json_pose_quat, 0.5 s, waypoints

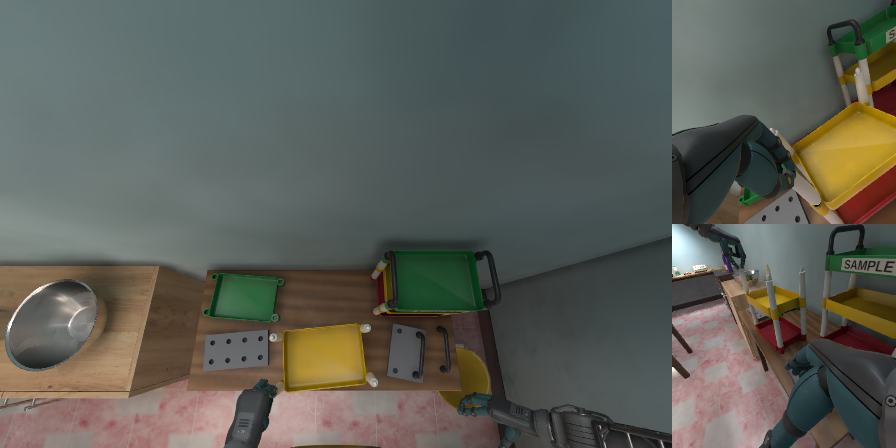R -22 -381 214, -50 36 -78, 69 71 -11, 96, tips 15 -12 123, 21 106 124, 4 106 125, -13 107 122. L 70 156 326, 8 -7 -99, -100 0 -8, 0, tips 15 -39 124, 24 -56 126, 6 -53 125, -11 -43 56. Base. Head 0 69. Camera 216 0 1079, 36 0 -93, 0 -100 0
{"right": {"position": [-0.022, -0.381, 0.214], "rotation": [0.320, -0.371, -0.869, -0.072], "gripper": 0.096, "thumb": [0.015, -0.012, 0.123], "index": [0.021, 0.106, 0.124], "middle": [0.004, 0.106, 0.125], "ring": [-0.013, 0.107, 0.122]}, "left": {"position": [0.070, 0.156, 0.326], "rotation": [0.002, -0.705, 0.707, -0.053], "gripper": 0.000, "thumb": [0.015, -0.039, 0.124], "index": [0.024, -0.056, 0.126], "middle": [0.006, -0.053, 0.125], "ring": [-0.011, -0.043, 0.056]}, "base": [0.000, 0.000, 0.000], "head": [0.001, 1.200]}

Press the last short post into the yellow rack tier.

{"left": {"position": [0.069, 0.156, 0.317], "thumb": [0.016, -0.049, 0.120], "index": [0.022, -0.047, 0.123], "middle": [0.006, -0.052, 0.124]}, "head": [-0.002, 1.200]}
